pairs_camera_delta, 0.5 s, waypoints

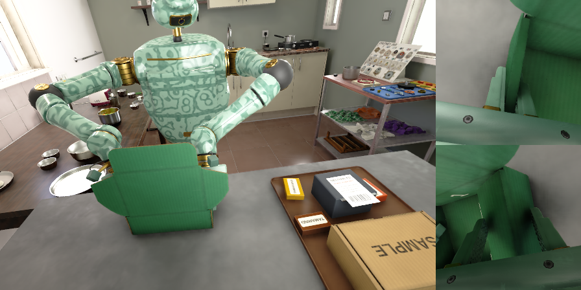R -228 174 640, 44 89 9, -89 42 19, 58. L -21 183 652, 8 99 -10, -100 8 0, 9. Base. Camera 509, -7 -86 -50

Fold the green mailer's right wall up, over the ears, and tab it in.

R: position x=-10 y=+20 z=+7 rotation rx=-12.7 ry=-7.0 rz=+19.6 grip=-15 | L: position x=+1 y=+5 z=+2 rotation rx=-1.1 ry=-0.2 rz=-0.4 grip=-1 | base forward=+0 left=+0 turn_left=+0.0
